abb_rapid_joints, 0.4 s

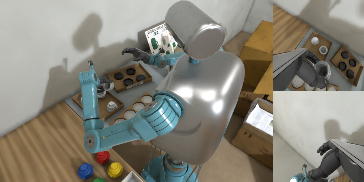R joints 19 55 -43 122 56 22 86, 420 -112 1202, 6 95 32, 97 -12 19, 68, tips 15 5 125, 21 88 126, 4 88 125. L joints 47 24 -36 103 59 -90 107, 479 43 1071, -18 -85 -49, -59 -31 74, 61, tips 15 -7 125, 21 -82 125, 4 -83 125. Torso joints 399. Base. Camera -115 601 1796, 41 -59 -70, -83 -56 -1
T_ROB_R: MoveAbsJ [19.3,55.3,-42.8,122.1,56.5,21.7,85.5], vmax, fine, tool0;
T_ROB_R: g_MoveTo 67.5;
T_ROB_R: Set_thumb [15.1,5.5,124.6];
T_ROB_R: Set_index [21.1,87.7,125.7];
T_ROB_R: Set_middle [4.1,88.3,125.3];
T_ROB_L: MoveAbsJ [46.9,23.9,-36.3,103.3,59.5,-90.3,106.6], vmax, fine, tool0;
T_ROB_L: g_MoveTo 60.6;
T_ROB_L: Set_thumb [14.7,-6.9,124.6];
T_ROB_L: Set_index [21.0,-82.2,125.4];
T_ROB_L: Set_middle [4.1,-82.8,125.3];
Set_torso [399.3];
Set_base [0.0,0.0,0.0];

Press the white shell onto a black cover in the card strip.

T_ROB_R: MoveAbsJ [17.7,53.5,-43.9,121.2,61.6,18.5,89.6], vmax, fine, tool0;
T_ROB_R: g_MoveTo 67.7;
T_ROB_R: Set_thumb [14.7,5.7,124.1];
T_ROB_R: Set_index [21.1,87.9,125.7];
T_ROB_R: Set_middle [4.1,88.5,125.3];
T_ROB_L: MoveAbsJ [42.0,23.2,-30.7,108.4,65.0,-89.0,120.8], vmax, fine, tool0;
T_ROB_L: g_MoveTo 45.9;
T_ROB_L: Set_thumb [15.3,-22.5,123.7];
T_ROB_L: Set_index [21.2,-71.6,124.4];
T_ROB_L: Set_middle [4.2,-77.2,124.4];
Set_base [0.0,-0.1,0.0];
